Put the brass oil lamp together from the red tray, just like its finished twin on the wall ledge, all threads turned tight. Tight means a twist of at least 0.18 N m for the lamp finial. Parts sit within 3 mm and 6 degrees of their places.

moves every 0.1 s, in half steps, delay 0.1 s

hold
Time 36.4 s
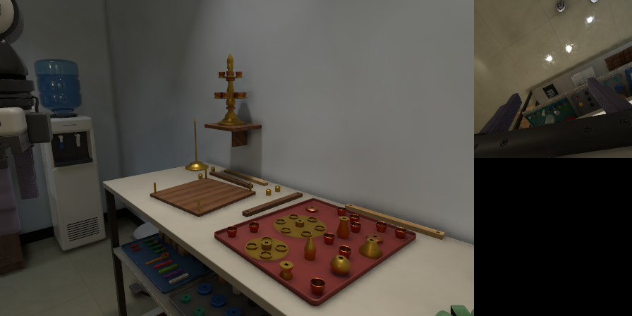C512 R429532337500600500459500591110e349487301

E497492
E492476
E488462
E488462
hold
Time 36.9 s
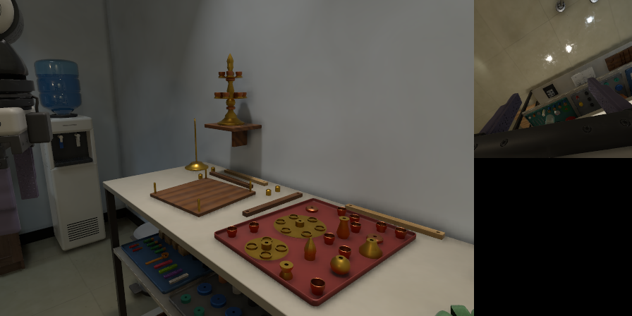C512 R429532337500600500459500591110e349487301

hold
hold
hold
hold
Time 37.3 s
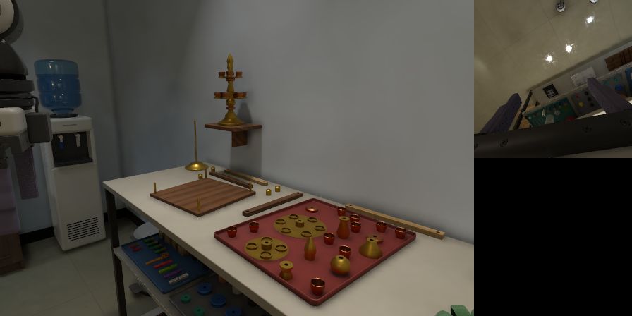C512 R429532337500600500459500591110e349487301

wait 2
B501499501
B506495503
B513490505
B520484508
B526478512
